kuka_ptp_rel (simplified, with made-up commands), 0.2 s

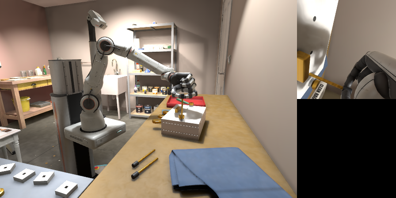R joints -40 14 107 -111 88 14, 629 115 192, 23 -93 -28, 97 23 3, 0, tips 25 50 154, 26 79 156, 9 64 88, -14 61 79, -32 59 72. Torso joints 375. Base. Camera 931 -649 385, -54 81 -24, 84 55 -2

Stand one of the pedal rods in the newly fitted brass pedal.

PTP_REL {A1 0.06, A2 0.34, A3 0.18, A4 -0.14, A5 -0.12, A6 0.59}
GRIP(0.0)
